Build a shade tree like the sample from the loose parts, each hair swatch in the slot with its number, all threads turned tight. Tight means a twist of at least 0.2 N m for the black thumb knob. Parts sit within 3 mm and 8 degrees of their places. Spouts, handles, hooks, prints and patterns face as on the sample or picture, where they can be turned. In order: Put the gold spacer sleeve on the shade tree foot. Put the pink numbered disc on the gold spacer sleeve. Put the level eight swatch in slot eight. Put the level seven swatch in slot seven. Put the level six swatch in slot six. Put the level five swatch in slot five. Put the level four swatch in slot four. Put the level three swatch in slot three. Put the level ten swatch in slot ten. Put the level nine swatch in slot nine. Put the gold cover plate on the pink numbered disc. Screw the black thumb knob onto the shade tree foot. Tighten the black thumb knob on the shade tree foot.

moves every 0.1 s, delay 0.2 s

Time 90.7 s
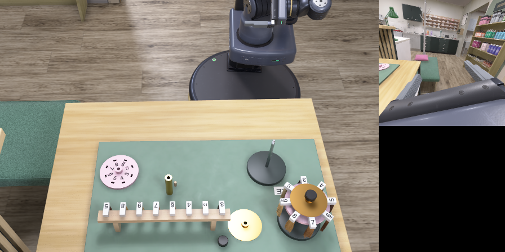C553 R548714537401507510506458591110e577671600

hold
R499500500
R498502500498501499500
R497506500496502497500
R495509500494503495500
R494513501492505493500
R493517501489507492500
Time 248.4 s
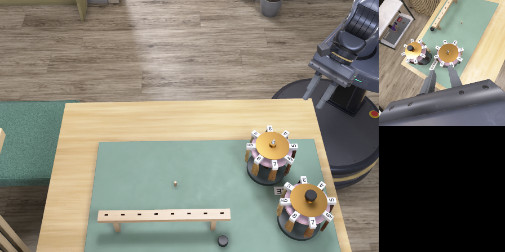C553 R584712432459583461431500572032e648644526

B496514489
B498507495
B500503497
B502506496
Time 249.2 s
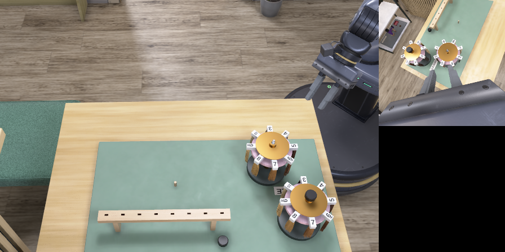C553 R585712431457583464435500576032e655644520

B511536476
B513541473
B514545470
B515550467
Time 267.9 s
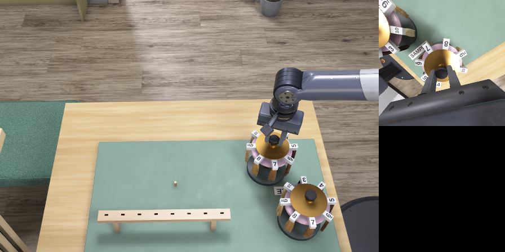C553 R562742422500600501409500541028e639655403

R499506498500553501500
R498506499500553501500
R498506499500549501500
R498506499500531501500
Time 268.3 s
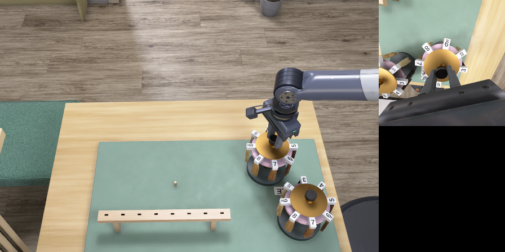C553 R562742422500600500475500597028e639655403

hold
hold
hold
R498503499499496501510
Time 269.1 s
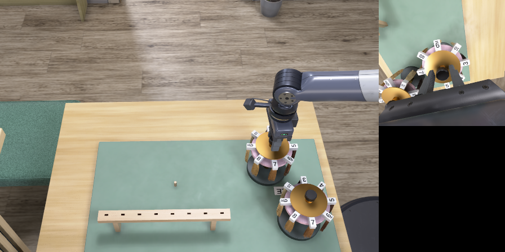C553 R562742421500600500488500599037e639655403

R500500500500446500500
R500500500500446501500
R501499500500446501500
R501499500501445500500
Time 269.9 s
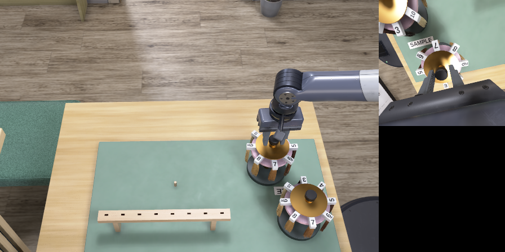C553 R562742421499600500404499473037e639654403

R501500500500474500500
R500500501500481500500
R500500501500483500500
R501499500500482500500
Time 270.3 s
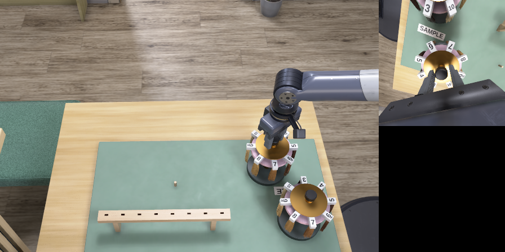C553 R562742421500600500426500433037e639655403

R501499500500482500500
R501499500500482500500
R501500500500482500500
R501499500500482501500
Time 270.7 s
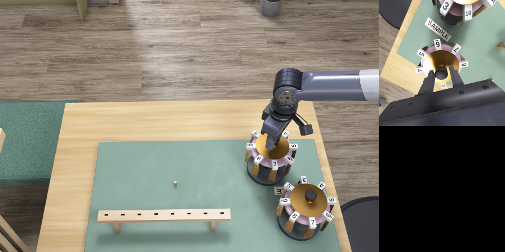C553 R562742421500600500447500415037e639655403

R501499500500483501500
R501500500500483500500
R501500500500482500500
R500499500500482500500
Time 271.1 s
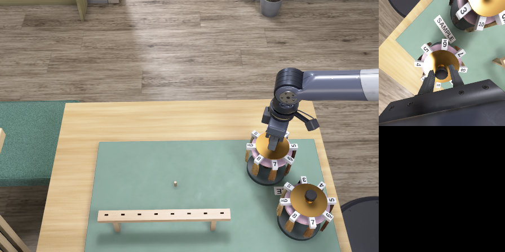C553 R562742421499600500472500404037e639654403

R501499500500483500500
R501500500501483500500
R501500500501482500500
R501499500500482500500
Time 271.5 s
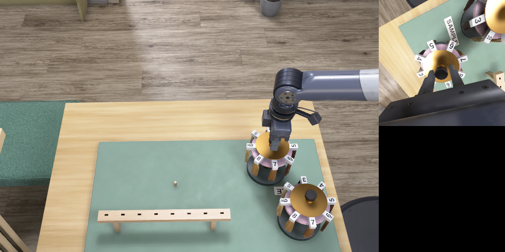C553 R562742421499600500499500400037e639654403

R501499501500480500500
R500499501500467500500
R500500500500454500500
R501500500500448500500
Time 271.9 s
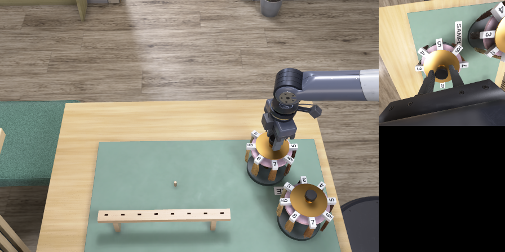C553 R562742421500600500536500407037e639654403

R501499500500445500500
R501499500500445501500
R501500500500445501500
R501499500501446500500
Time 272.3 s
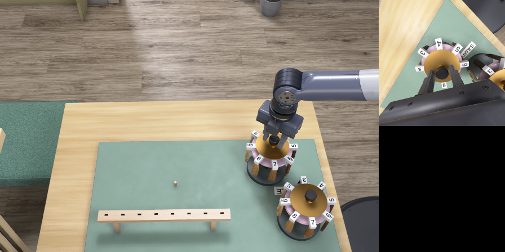C553 R562742421500600500588500452037e639655403

R501499500501446500500
R501500500500446500500
R501500500500447500500
R500499500500447500500
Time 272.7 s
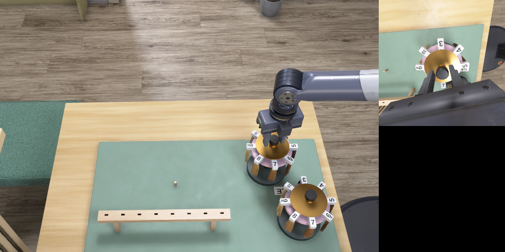C553 R562742421500600500591500542037e639654403

R500499500500450501487
hold
R501499500500501500500
R500499499500527500500
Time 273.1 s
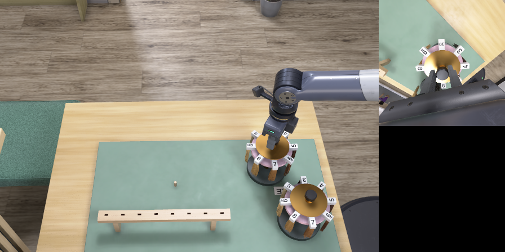C553 R562742422499600500547501588029e639654403

R500500499500545500500
R500500499500554500495
R500500499500556500500
R500500499500556500500
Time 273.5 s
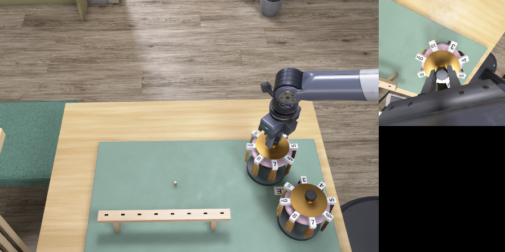C553 R562742422499600500587500549029e639654403

R500500499500555500500
R500500499499555500500
R500500499499552500500
R499500499499540500500
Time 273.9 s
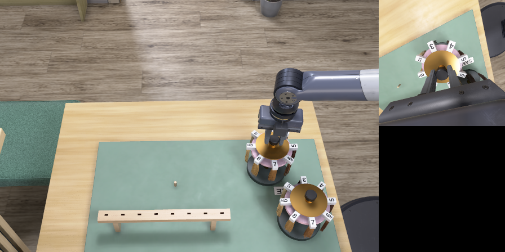C553 R562742422499600500595501468029e639654403

R499500499499527500500
R499500499499520500500
R499500499499519500500
R499500499499519500500
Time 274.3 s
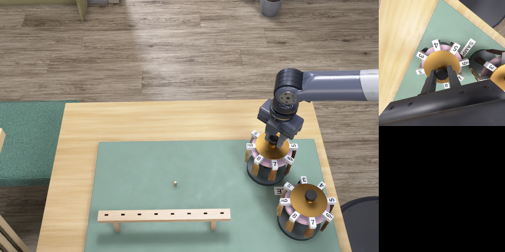C553 R562742422500600501573501432029e639654403

R499500499499519500500
R499500499499519500500
R499500499499519500500
R499501499499519500500
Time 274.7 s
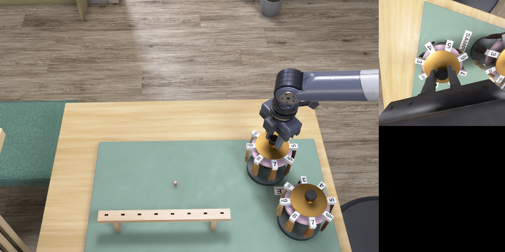C553 R562742422499600501552501414029e639654403

R499501499499518500500
R499500499499518500500
R499500499499519500500
R499500499499519500500
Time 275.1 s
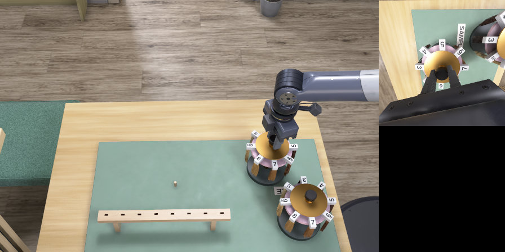C553 R562742421500600501524501403029e639654402

R499500500499519501500
R499500500499519501500
R499500500499519500500
R499500500499518500500
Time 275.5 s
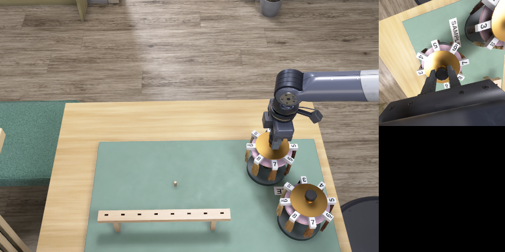C553 R562742421500600501496501400029e639654402

R499500500499518501500
R499500500499519501500
R499500500499519501500
R499500500499519501500
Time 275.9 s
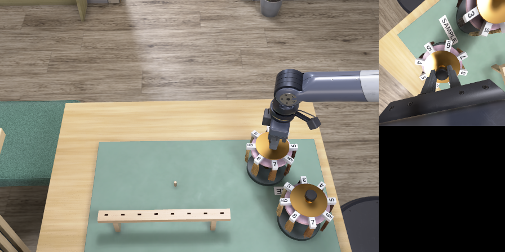C553 R562742421500600501469501405029e639654402

R499500500499519501500
R499500500499519501500
R499500500499521501500
R499500500499534501500
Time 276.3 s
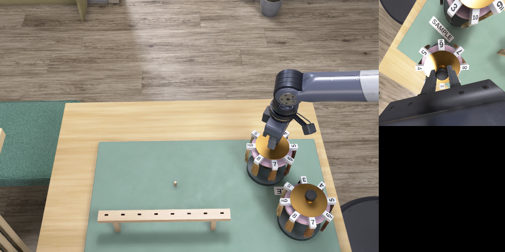C553 R562742421500600501444501417029e639654402

R499500500499548501500
R499500500499554502500
R499500500499555502500
R499500500499555502500
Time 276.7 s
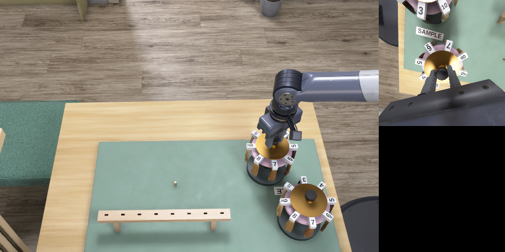C553 R562742421501600501406501466029e639655402

R499500501499555502500
R500500501499554502500
R500500501500554501500
R500500501500554501500
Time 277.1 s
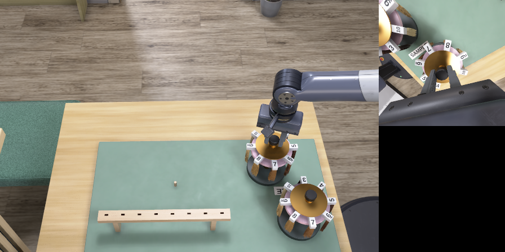C553 R562743421500600500412500547029e639655403

R500500500500554501500
R500501500500555500500
R500501500500551500500
R500500500500532500500
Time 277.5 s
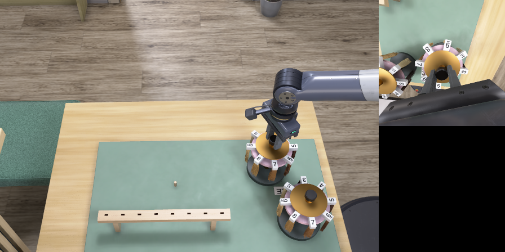C553 R562743421500600500474500597029e639655403

R500500500500511500500
hold
hold
R501499500500495500510
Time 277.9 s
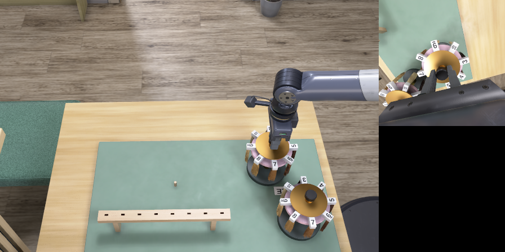C553 R562743421500600500503500600029e639655403

R501498500501487500508
R501498500501471500500
R500499500500455500500
R500500500500447500500
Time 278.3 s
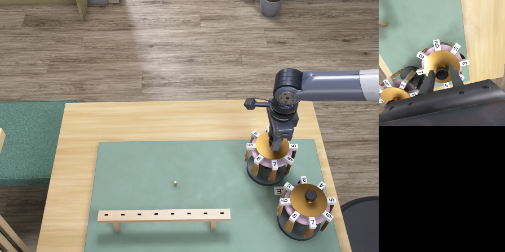C553 R562742421500600501480499598037e639654403

R501500500500445500500
R501499500500445500500
R501499500500446500500
R501499500500446501500
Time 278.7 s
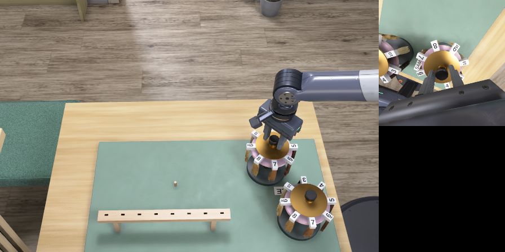C553 R562742421500600500415500552037e639655403

R501499500500446501500
R501499500500446500500
R501500500500446500500
R501500500500445500500
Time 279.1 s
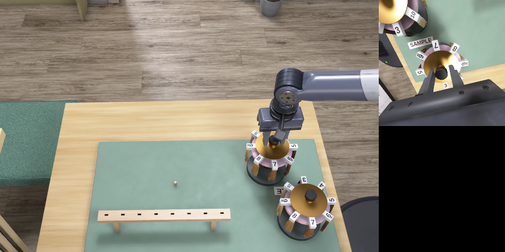C553 R562742421499600500401499484037e639654403

R501500501501448500500
R501499501501461500500
R501499500500475500500
R500499500500481500500
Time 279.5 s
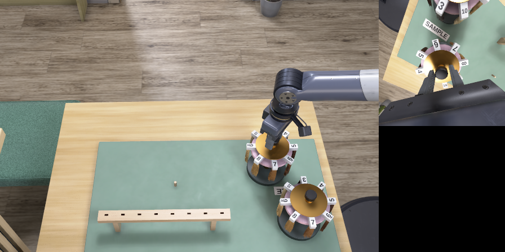C553 R562742421499600500446500416037e639654403

R500500500500482500500
R501500500500482500500
R501499500500482500500
R501499500500483500500
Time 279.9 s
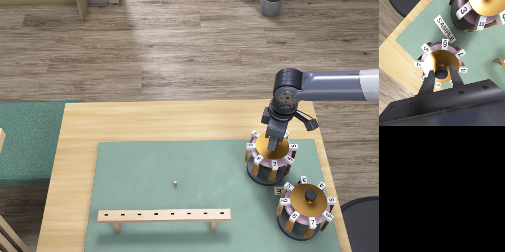C553 R562742421499600500469500405037e639654403

R501499500500483500500
R501500500500482500500
R501499500500482500500
R501499500500483500500
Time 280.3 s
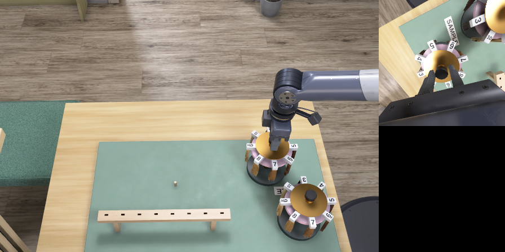C553 R562742421500600500499500400037e639654403

R500499500500480501500
R500500500500467501500
R501500501501456500500
R501499501501463500500
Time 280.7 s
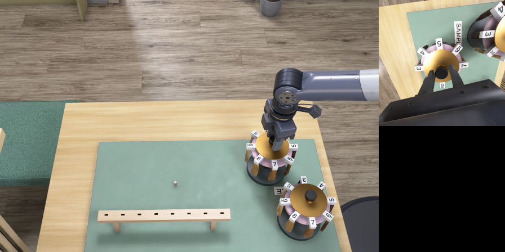C553 R562742421499600500536500407037e639654403

R501499500500475500500
R501499500500480500500
R501500500500482500500
R501500500500482500500
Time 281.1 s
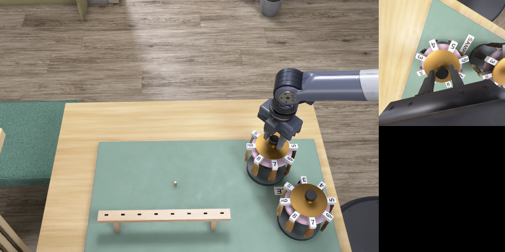C553 R562742421499600500573501432037e639654403

R501499500500480500500
R501499500500468500500
R500499500500454500500
R500499500500447500500
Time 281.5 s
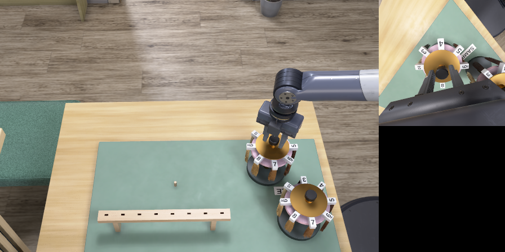C553 R562742421500600500589500455037e639654403

R501499500500445501500
R501500500500445501500
R501500501501447500500
R501500500501446500500
